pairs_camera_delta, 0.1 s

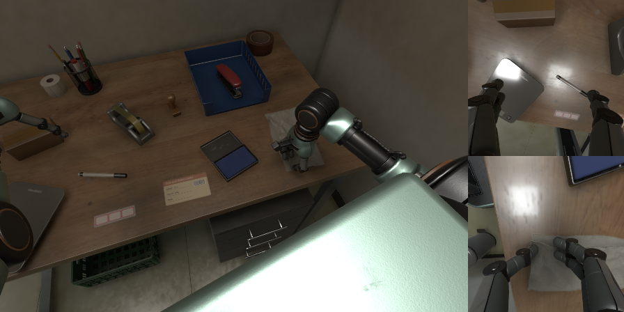R 171 14 736, -2 48 88, -35 -82 44, 23, tips 0 -21 145, 12 19 147, -12 20 147. L -494 -27 598, 0 55 84, 88 -39 26, 126, tips 0 75 145, 12 -74 147, -12 -74 147. Camera 647, 0 -55 -84

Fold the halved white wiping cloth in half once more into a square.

R: position x=+0 y=-9 z=-11 rotation rx=-0.1 ry=+0.0 rz=-0.1 grip=-1 thumb thumb_x=+0 thumb_y=+0 thumb_z=+1 index index_x=+0 index_y=+0 index_z=+0 middle middle_x=+0 middle_y=+0 middle_z=+0 | L: position x=+0 y=+0 z=+0 rotation rx=+0.1 ry=+0.0 rz=+0.0
